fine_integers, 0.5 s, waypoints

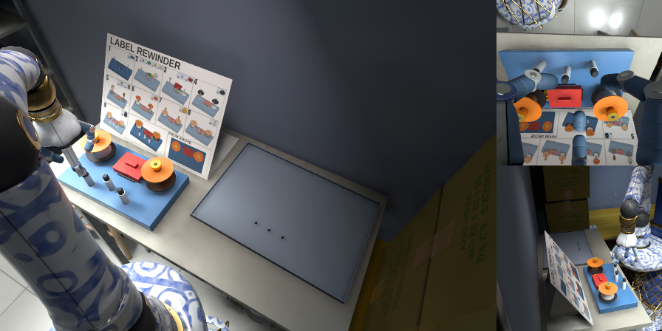R 392 244 173, 1 0 -100, 76 65 1, 58, tips 0 -37 139, 32 19 139, -32 19 139. Camera -12 -192 756, 61 5 -79, 12 -99 4
39190,24392,17283,13142,28467,124,5811,0,-3716,13919,3206,1852,13897,-3187,1876,13878

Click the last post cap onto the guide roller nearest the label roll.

37286,22004,19469,13157,28492,19,5990,0,-3767,13971,3295,1919,13943,-3275,1944,13924
